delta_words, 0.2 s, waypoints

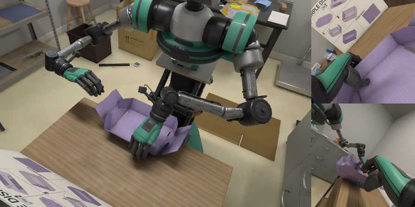R -185 588 635, 61 71 -36, 61 -70 -36, 32, tips 15 24 124, 21 71 126, 4 70 125, -12 71 122, -28 73 109. L -3 670 444, -3 100 -3, 65 4 76, 41, tips 15 -18 125, 21 -74 125, 4 -74 126, -13 -75 121, -27 -77 109. Base. Camera 688, 5 71 71, 100 -8 0

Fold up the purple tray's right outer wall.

R left 12 down 1 away 6 tipaway 1 ccw 1 tipleft 1 close 1t500500500i500500500m500500500r500500500l500500500 L right 2 away 2 tipaway 2 tipright 1 open 7t499506500i500501500m500500500r500500500l500500500 B500500500
